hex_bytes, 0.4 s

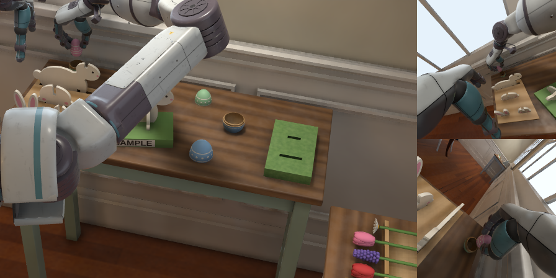R -335 1060 1716, 5 97 22, -98 0 21, 24, tips 20 36 153, 34 79 154, 9 82 154. L -409 887 1433, 0 100 0, 7 0 -100, 119, tips 22 14 152, 30 -130 154, 6 -130 154. Base. Camera 1170, 4 64 77, 100 -7 0

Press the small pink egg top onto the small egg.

7F98037F9800800800ED67FB7D180C80780C803800800800800800800800800800000800800800800800800800800800800800800
